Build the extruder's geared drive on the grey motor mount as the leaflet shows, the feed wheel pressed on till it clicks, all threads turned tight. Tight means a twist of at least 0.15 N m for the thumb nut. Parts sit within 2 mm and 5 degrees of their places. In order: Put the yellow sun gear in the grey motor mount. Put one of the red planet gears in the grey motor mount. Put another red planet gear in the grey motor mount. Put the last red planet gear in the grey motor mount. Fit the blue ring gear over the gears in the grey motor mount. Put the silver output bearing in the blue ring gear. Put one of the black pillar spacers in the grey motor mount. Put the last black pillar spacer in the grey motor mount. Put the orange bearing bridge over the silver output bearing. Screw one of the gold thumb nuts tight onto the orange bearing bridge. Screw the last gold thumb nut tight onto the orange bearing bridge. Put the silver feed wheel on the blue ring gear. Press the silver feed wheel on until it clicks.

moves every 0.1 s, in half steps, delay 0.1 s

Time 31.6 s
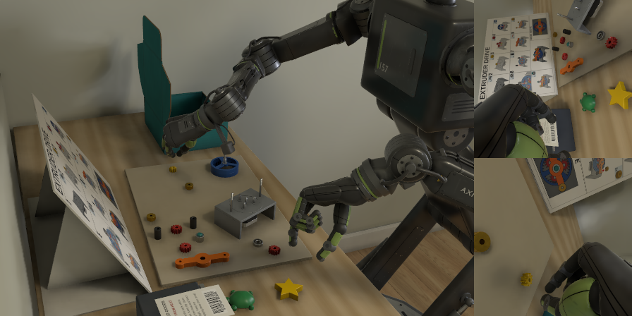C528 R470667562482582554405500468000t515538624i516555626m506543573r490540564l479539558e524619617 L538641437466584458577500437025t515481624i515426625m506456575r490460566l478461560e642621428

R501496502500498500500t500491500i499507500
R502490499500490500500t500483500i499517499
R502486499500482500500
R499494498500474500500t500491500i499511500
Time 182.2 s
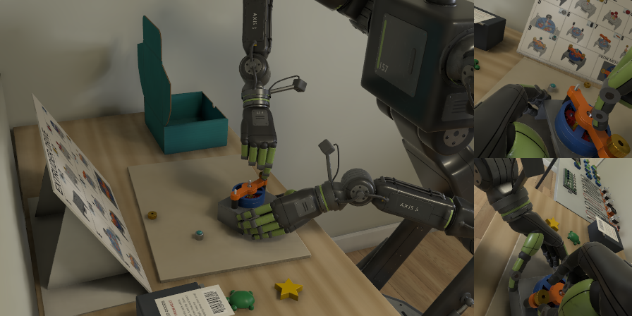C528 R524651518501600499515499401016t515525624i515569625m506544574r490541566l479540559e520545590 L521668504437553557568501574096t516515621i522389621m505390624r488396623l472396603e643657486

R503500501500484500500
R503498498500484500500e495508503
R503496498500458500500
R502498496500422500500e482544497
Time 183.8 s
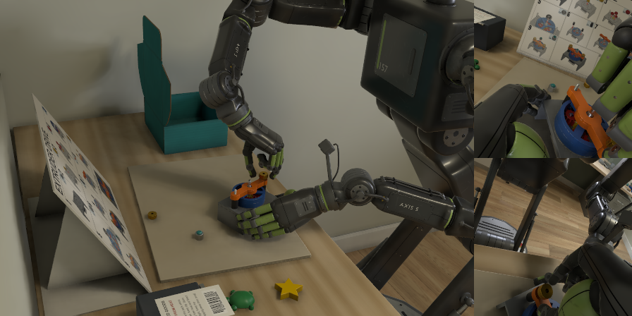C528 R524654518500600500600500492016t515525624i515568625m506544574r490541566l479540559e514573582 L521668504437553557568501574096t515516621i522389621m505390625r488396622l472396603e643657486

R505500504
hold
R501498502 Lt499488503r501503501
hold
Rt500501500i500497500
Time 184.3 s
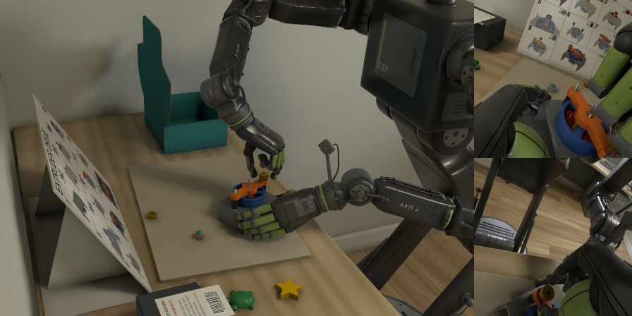C528 R524654519500600500600500492016t515525624i515568625m506544574r490541566l479540559e514573582 L521668504437553557568501574096t515516621i522389621m505390625r488396622l472396603e643657486

Rt500504500i500495500
Ri500494500
Rt500504500i500494500
Rt501504500i501494500
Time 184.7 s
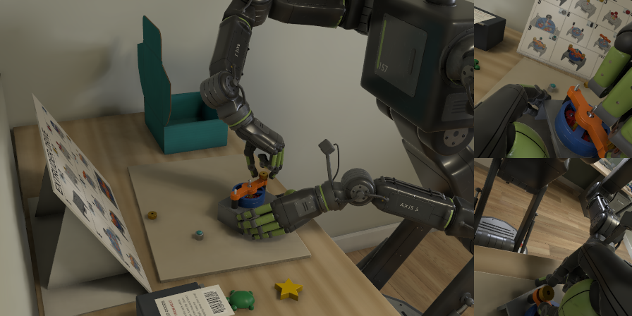C528 R524654519500600500600500492011t515528624i515564626m506544574r490541566l479540559e514573582 L521668504437553557568501574096t515517621i522389621m505390625r488397623l472396603e643657486

Rt500503500i501494500
Rt500501500i500499499
Rt501503499i501494498m500500499
Rt501508498i502490497m500500497r500500497l500500498
Rt501511497i502486496
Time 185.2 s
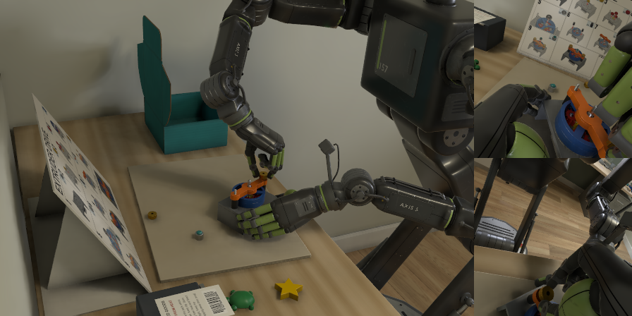C528 R524654519500600500600500492007t515530624i515561626m506544574r490541566l479540559e514573582 L521668504437553557567501574096t516517621i522389621m505390625r488397623l472396603e643657486

Rt501511497m500500497r500500497l501500497
Rt501512497m500500497r500500497e502490492
Rm500500497l501501498
Rm500500497r500500497l500500498e505480485
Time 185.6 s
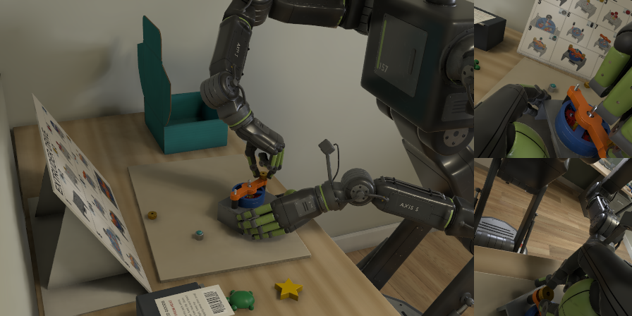C528 R524654519500600500600500492006t515531624i516560626m507544570r490541562l479540556e514572582 L521668504437553557567501574096t516517621i522389621m505390625r488397623l472396603e643657486

R501498502500528500500m500500497r500500497l500500498e497488518
R501496502500570500500e488496564
R499496503500598500500m500500497r500501497l500501498 Lr500502500
R501494502500606500500
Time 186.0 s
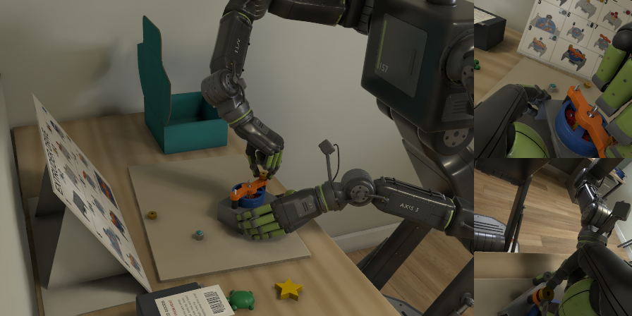C528 R524654519500600500591500459006t514531624i516560626m507544567r490541559l479540554e513568592 L521668504437553557568501574096t516517621i522389621m505390625r488397623l472396603e643657486

R503494501499608498500m500500497l500501498
R504494500499606498500t503511497m500501498r499501499
R504494500497582499500
R503496498498548501500
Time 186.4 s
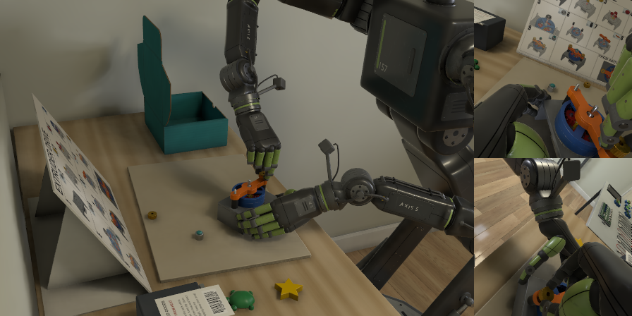C528 R524654519500600501543500410006t514531624i516559626m507545564r490542557l478541552e515557597 L521668504437553557568501574096t516517621i522389621m505390625r488397622l472396603e643657486

R503496498500524500500
R502496499500516500500
R503496501500516500500
R503496501500516500500
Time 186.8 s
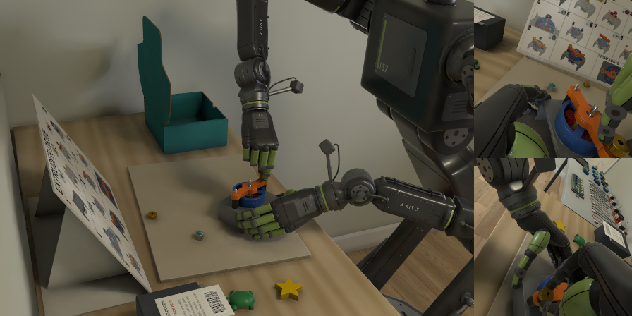C528 R524653519500600500519500402007t514531624i516559626m507545563r490542557l478541552e518550594 L521668504437553557568501573096t516517621i522389621m505390625r488397622l472396603e643657485

R503496498500516500500
R505496497498516501500
R502496499500516500500e506490494
R501498502503516501500t504513496m500500499r500501499l500501499
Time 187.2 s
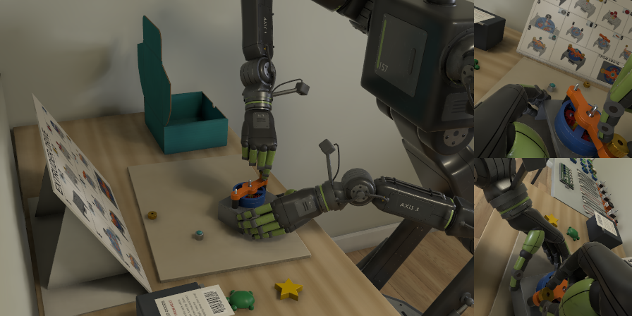C528 R525653519500600499505499400007t514531624i516559626m507545563r490542557l478541552e520546590 L521668504437553557568501573096t516517621i521389621m505390625r488397622l472396603e643657485

R501498502501518502500
R503496501500516500500e499498503 Lm500511501
R503496501500516500500
R504496500499536498500
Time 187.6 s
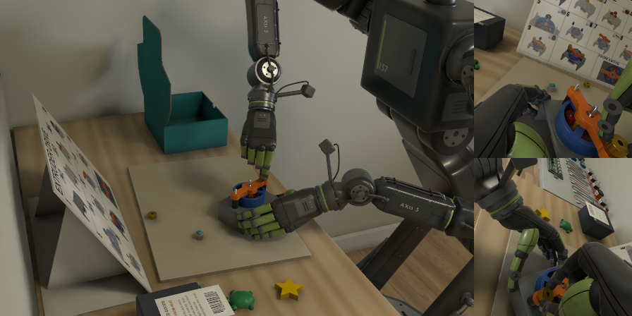C528 R524653519500600500495500400007t515531624i516559626m507545562r490543556l478542551e520545589 L521668504437553557568501573096t516517621i521389621m505390625r488397622l472396603e643657485

R505496497499572498500e497510495
R503496498499598498500e481544503
R504498502502606499500e472572497
R501500502502608499500e470596486
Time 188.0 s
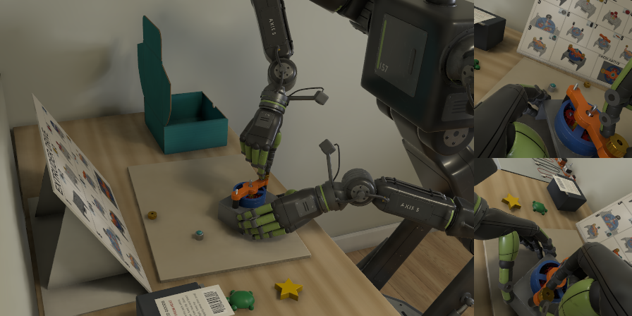C528 R525653519500600499449499414007t515531624i516559626m507545562r490543556l478542551e518549589 L522668504437553557568501574096t515517621i521389621m505390625r488397622l472396603e643657485

R503500501500608500500e482596460
R504498500500608500500
R505496497500608500500
R504496495500608500500e515540427
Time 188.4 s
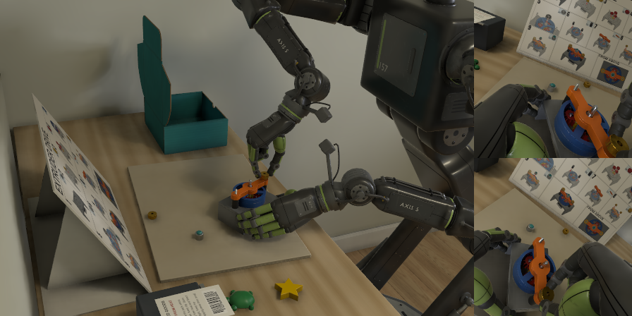C528 R524653519501600500401501487006t515531624i516560626m507545562r490543556l478542551e515570578 L521668504437553557568501573096t515517621i522389621m505390625r488397622l472396603e643657485

R502496496500608500500
R503496498501584502500
R502498499501540502500
R501498497498510501500
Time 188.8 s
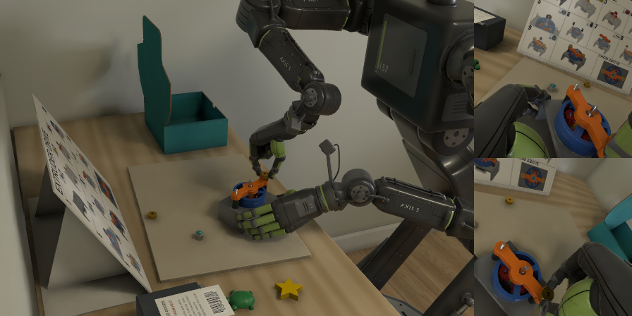C528 R525653519500600501414500551006t515531624i516560626m507545562r490543556l478542551e517576569 L521668504437553557568501573096t515517621i521389621m505390625r488397622l472396603e643657485

hold
hold
Rt501506498i501494498
Rt499500500i500499500
Rt500498500i500502500
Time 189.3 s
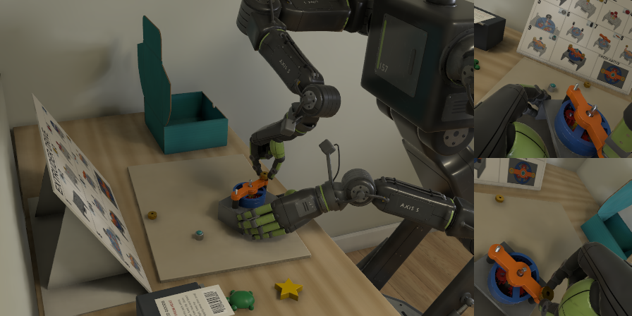C528 R525653519500600501414500552007t515531624i515561626m507545562r490543556l478542551e517577569 L521668504437553557568501573096t515517621i522389621m505390625r488397622l472396603e643657485

Rt501495500i500503499
Rt501492500i500507499m500500502r500499502l500499501
Rt500496500i500507499m500497504r500497503l501497503
Ri500505499m500500505r500498506l500499504
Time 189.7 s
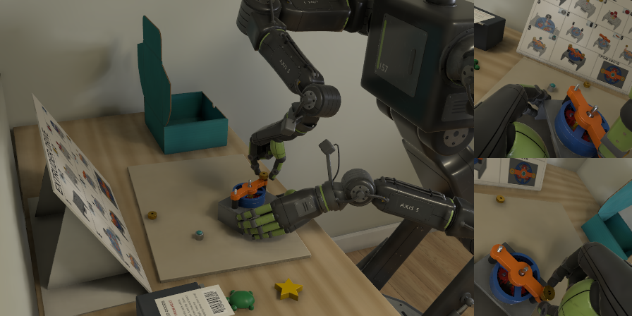C528 R525653518500600500414500552014t516527624i515565626m507545563r490543556l478542551e518577569 L521668504437553557568501573096t515517621i522389621m505390625r488397622l472396603e643657485

Ri500501500m500500506r500499504l501498504
R499496503500478500500i500499500m499500506l501499506
R499494503500436500500m499500505r500501504l501499504e492466529
R501492502500406500500i500498500m500499504 Lt500487503
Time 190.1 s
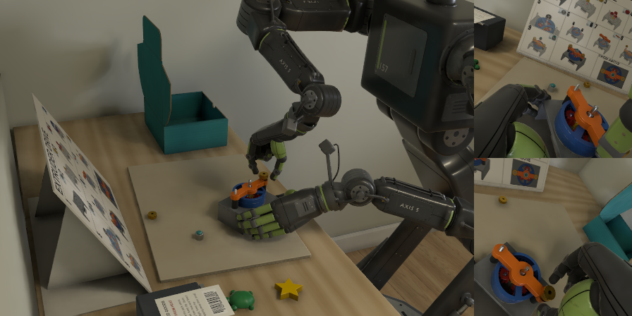C528 R524653518500600500411500546017t515525624i515570625m507544570r490540561l479539556e517576570 L521668504437553557568501573096t515517621i522389621m505390625r488397622l472396603e643657485

R502492503500396500500m500500502r500500502l500500501
R502494503500394500500i500499500m500500502r500500502l500500501e479488594
R501496502500394500500r500499501
R499498503500394500500e493480597
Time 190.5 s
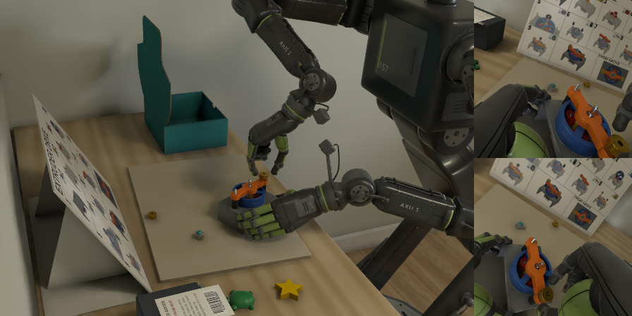C528 R525652519500600500404500473016t515525624i515568625m506543574r490541565l479539559e514569584 L521668504437553557568501573096t516517621i522389621m505390625r488397622l472396603e643657485

R498498501498394501500e501468587
R500498500497402499500
R500498500499412498500e512450530
R499498498500422500500e520426487
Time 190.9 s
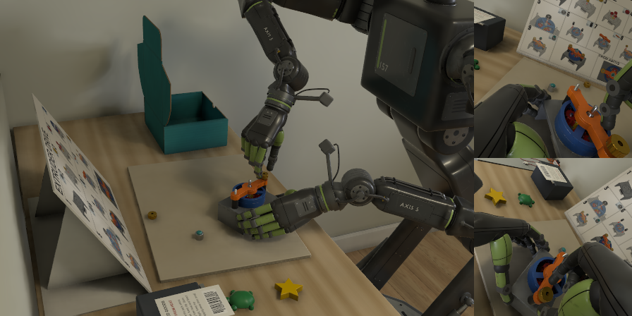C528 R525652519500600500458500409016t515525624i515569625m506543574r490540566l479539560e514560602 L521668504437553557568501574096t516517621i522389621m505390625r488397622l472396603e643657485

R499496498500444500500
R501496497499470498500
R501496497499484498500
R500498500500488500500
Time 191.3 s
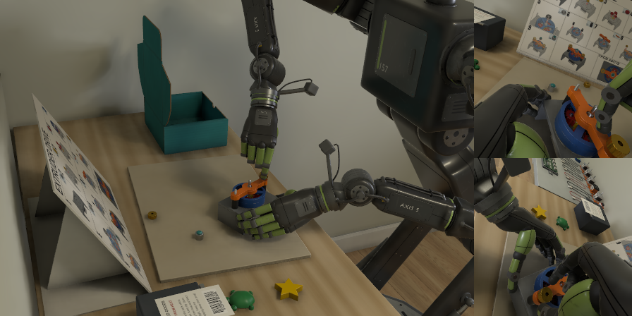C528 R525652519500600500493500400016t515525624i515569625m506543574r490540566l479539560e518550597 L521668504437553557568501573096t516517621i522389621m505390625r488397622l472396603e643657485

R502498499500486500500
R502498499500486500500
R502498499500486500500
R502498499498486501500
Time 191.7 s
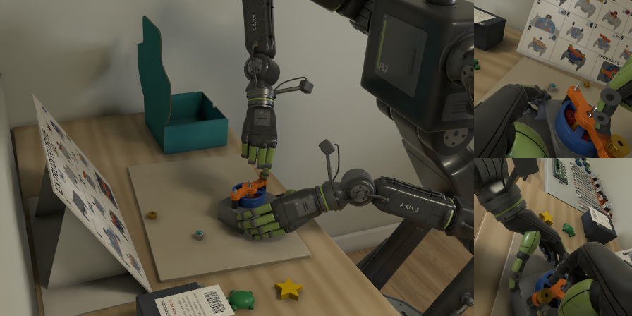C528 R525652519500600500502500400016t515525624i515569625m506543574r490540566l479539560e519547593 L521668504437553557568501574096t516517621i522389621m505390625r488397622l472396603e643657485

R501496497498488501500
R500498500500488500500e501496494
R501500502500486500500
R502502503502484499500
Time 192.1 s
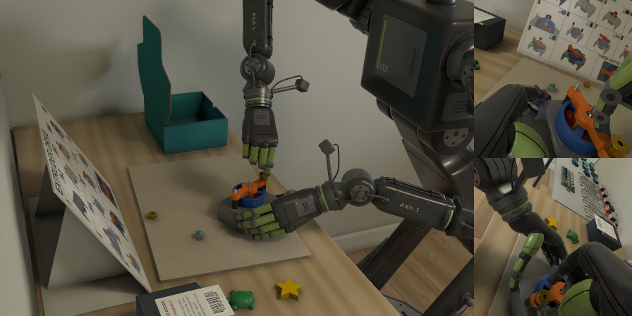C528 R525651519500600499513499401016t515525624i515569625m506543574r490540566l479539560e520545590 L521668504437553557568501574096t516517621i522389621m505390625r488397622l472396603e643657485

R501500502502484499500
R502498499500486500500e498504501
R502498499499484503500
R502498499498456501500e491520501
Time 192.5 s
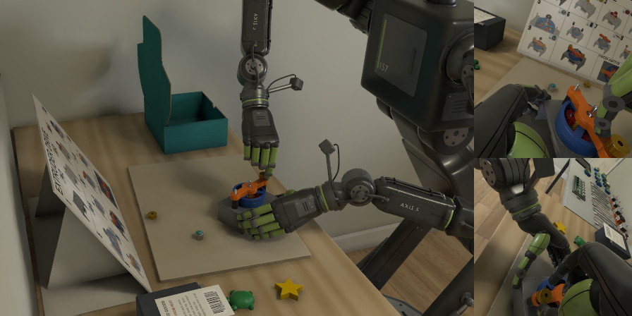C528 R525652519501600500523500403016t515525624i515569625m506543574r490540566l479539560e520546590 L521668504437553557568501574096t516517621i522389621m505390625r488397622l472396603e643657485

R503496498500418500500e479546501
R501500502500400500500e471574499
R499506503501396502500e474586488
R499510503501394502500e480596472
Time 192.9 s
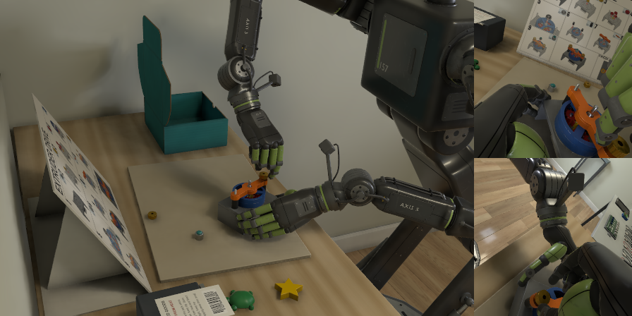C528 R525652519500600499569499427016t515525624i515569625m506543574r490540566l479539560e516555590 L521668504437553557568501574096t516517621i522389621m505390625r488397622l472396603e643657485

R501510502501396502500e489596460
R502506503503430501500e497564469
hold
hold
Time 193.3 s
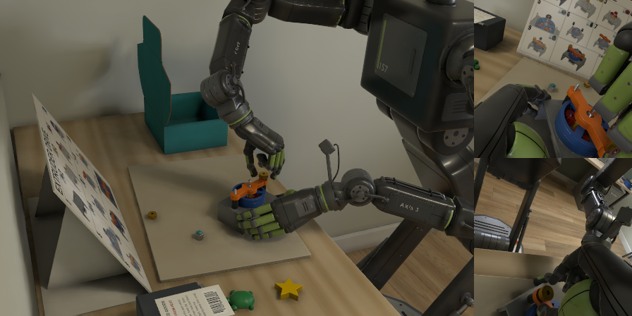C528 R524654519500600500599500489016t515525624i515569625m506543574r490540566l479539560e513573583 L521668504437553557568501574096t516517621i522389621m505390625r488397622l472396603e643657486

R503498501500500500500
hold
Rt500502500i500497500
Rt500503500i500496500
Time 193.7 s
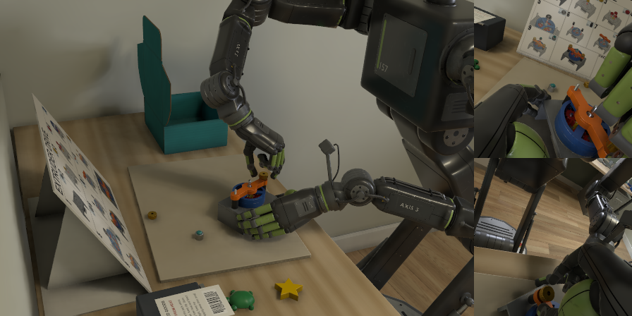C528 R524654519500600500599500490015t515526624i515568625m506543574r490540566l479539560e513573583 L521668504437553557568501574096t516517621i522389621m505390625r488397622l472396603e643657486

Rt500503500i500496500
Rt500503500i500496500
Rt500503500i500496500
Rt500503500i500495500
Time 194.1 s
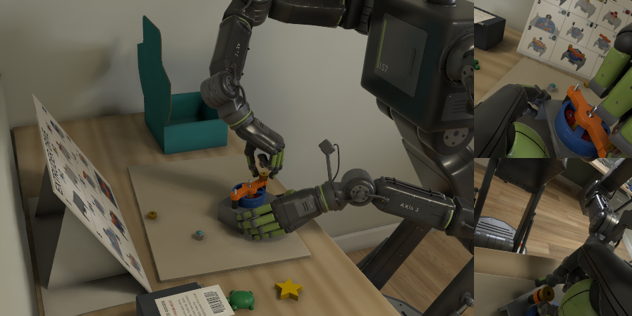C528 R524654519500600500599500490010t515529624i516564625m506543574r490540566l479539560e513573583 L521668504437553557568501574096t516517621i522389621m505390625r488397622l472396603e643657485

Rt499498500i500495500
Rt500501500i500497499
Rt500506499i501494498m500500498r500500498l500500498
Rt501511497i502490496m500500497r500500497l501500497
Rm500500497r500500497
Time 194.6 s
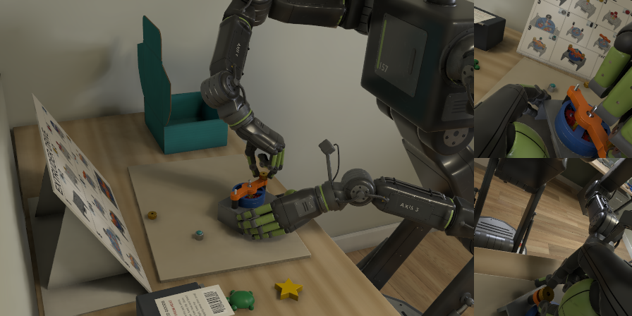C528 R524654519500600500599500490007t515530624i516561625m506544573r490540564l479539558e513573583 L521668504437553557568501574096t516517621i522389621m505390625r488397622l472396603e643657486

Rt501510497i502489496m500500497r500500497l501501497e503486493
Rt501508498i501491497m500500497r500500497e506472484
Rt500504499i500495499m500500497l500501498e508470479
Rt501505499i501494498m500500497r500501497l500500498e510468479
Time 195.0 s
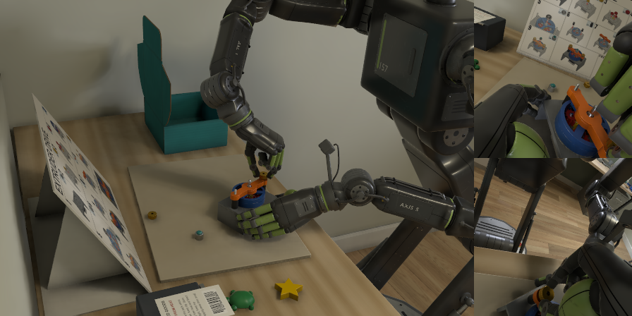C528 R524654519500600500599500490007t515531624i516560625m506544570r490540561l479540555e514570581 L521668504437553557568501574096t516517621i522389621m505390625r488397622l472396603e643657486

R501496502500524500500t501504499i501495499m500500497r500501498l500501498
R501496502500566500500m500500497r500501499e487496562
R500496504500594500500t501505499r500501500
R500496504499604498500t502507499i501493498r500501499
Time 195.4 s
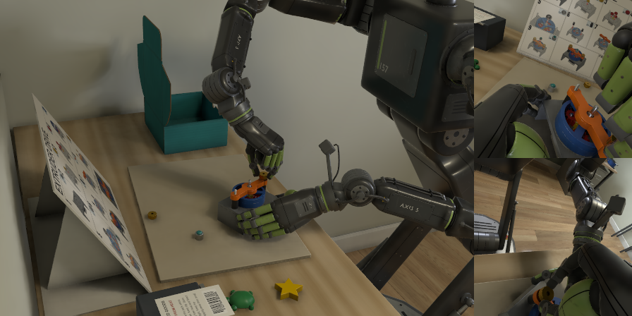C528 R524654519500600501591500459007t514530624i516561625m506544566r490541559l479541553e514566585 L521668504437553557568501574096t516517621i522389621m505390625r488397622l472396603e643657486

R501494502499606498500t502508498i501492497m500501499l500500499
R503494498498606501500t502508498i501490497m500501498r499501498l500501499
R504496500498586501500t502509498i501489497l500501499
R503496501497550499500t502511497i501489497m500500498l500501499
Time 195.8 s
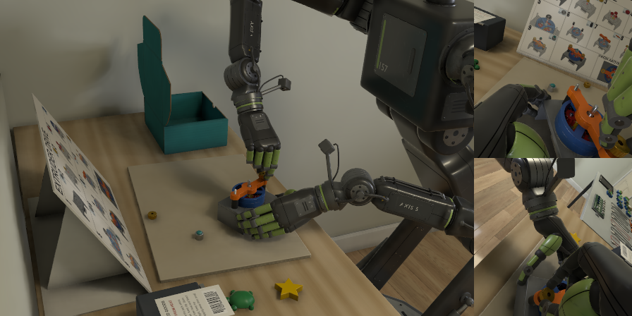C528 R525653519500600500531500405007t514531624i516560625m506545564r490542557l478542552e517552594 L521668504437553557568501574096t516517621i522389621m505390625r488398622l472396603e643657486

R503496501500524500500t503511497r500501499
R503496501500514500500t503509498i502491497 Lm498511502r502501500
R503496501500512500500t503505499i501494498
R503496501500512500500t503504499i501496498m500500501
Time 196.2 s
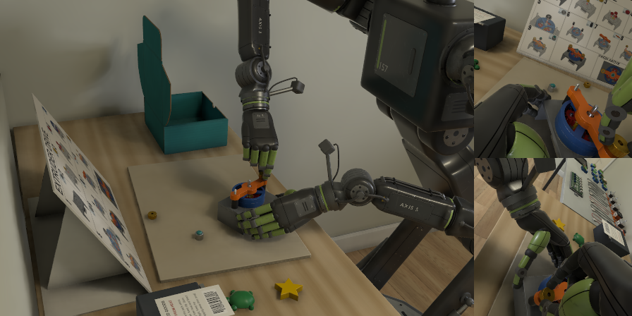C528 R525653519501600500516500401007t514531624i516560625m507545563r490543556l478542551e518549593 L521668504437553557568501574096t516517621i522389621m504390625r488398622l472396603e643657486

R504498500500514500500i501495498m500500502r500499501l501499501
R503498498500514500500t502506499i500493498
R503494498498512501500t502504499i500495499r500499502
R502494499498514501500m500500501l500500501e501498502
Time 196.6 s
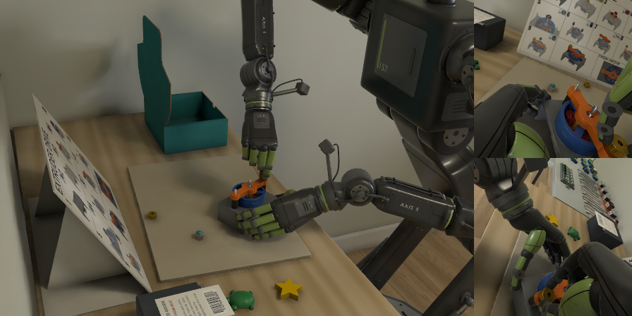C528 R525653519500600499506499400007t515530624i516560625m507545565r490542558l479541552e520546590 L521668504437553557568501574096t516517621i522389621m504390625r488397622l472396603e643657486

R501498502501514502500e497504507
R502500503503514501500t503507498
R502500503502514499500t502508498i501494498
R501498502500514500500t502504499i501495499 Lt499487503m500511501r501500501
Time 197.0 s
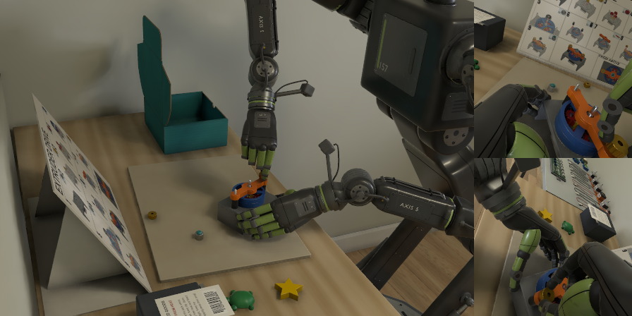C528 R525653519500600500497500400007t515531624i515561625m507545565r490542558l478541553e519547591 L521668504437553557568501574096t516517621i522389621m504390625r488397622l472396603e643657486

R503498501500514500500
R503498501500526500500 Lr500502501
R503498501500560500500m500499501
R503498501499592498500
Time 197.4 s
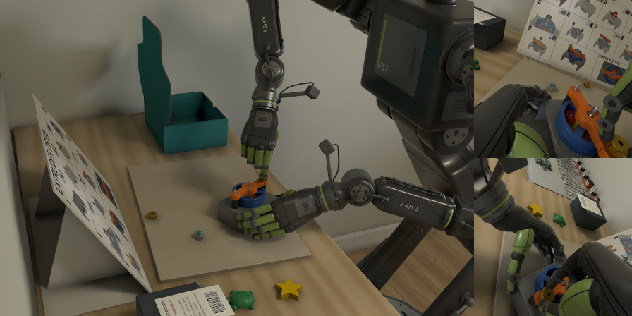C528 R525653519500600500479500402007t516531624i516561626m507545565r490542558l478541553e519547592 L521668504437553557568501574096t516517621i522389621m505390625r488397623l472396603e643657486

R504500500499604498500t501505499i500494498e482552483
R504500500500606500500t502506499i501492498e477578474
R506500501502606499500t502507498i501491497m500501498r500501499l500500499e479598463
R504500502502606499500t502508498i502490497r500501498e490586447
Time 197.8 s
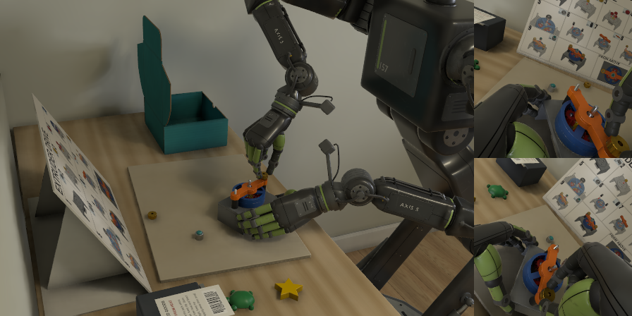C528 R525653519500600499417500445006t516532624i516561626m507544566r490542558l478541553e515558589 L521668504437553557568501574096t516517621i522389621m505390625r488398623l472396603e643657486

R504500500502606499500t502509498i502488496m500501498l500500498
R506500498500606500500i502487496m500500498
R506500498500606500500e517542430
R506500498502592499500i502488496m500500499
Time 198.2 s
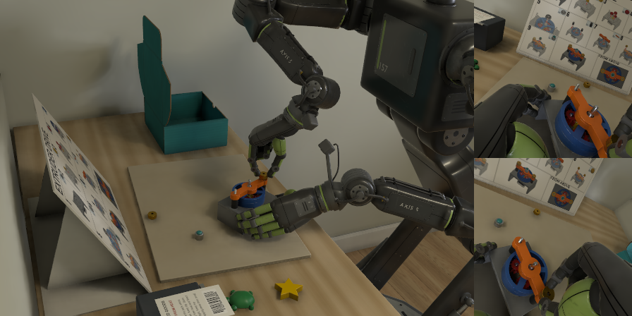C528 R524653519500600499402500521006t517533624i516561626m507545563r490543557l478541551e515573576 L521668504437553557568501573096t516517621i522389621m505390625r488398623l472396603e643657486

R506500498502552499500t500508497i501488496r500501499
R504502500500518500500 Lr501500500
hold
R504500500500500500500
